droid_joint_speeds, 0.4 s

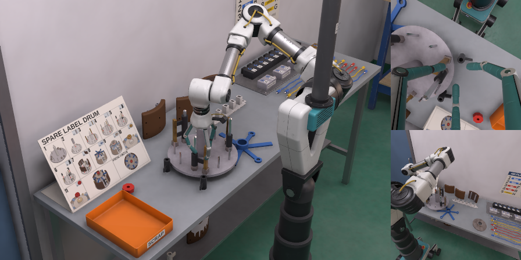R joints 113 7 -109 124 101 -73 22, 377 78 175, 4 -13 -99, 4 99 -13, 48, tips 0 -30 200, 27 16 200, -26 15 199. Torso joints 400. Base. Camera -708 1463 1463, 52 -64 -56, -77 -63 1

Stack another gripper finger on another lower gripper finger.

[-0.26, -0.11, -0.31, -0.06, -0.40, 0.18, 0.14, 0.73, 0.000, 0.000, 0.000, 0.000, 0.000, 0.000, 0.000, 0.000, 0.000, 0.000, 0.000, 0.000, 0.000]
